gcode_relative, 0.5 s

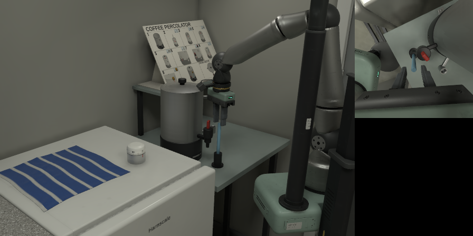R 297 296 190, 0 0 -100, 93 38 0, 34. Base. Camera -1017 660 686, 93 -14 -34, -15 -99 1

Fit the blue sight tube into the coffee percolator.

G91 G1 X-0.2 Y-0.1 Z-7.6 A0.0 B0.0 C0.0 S0.1
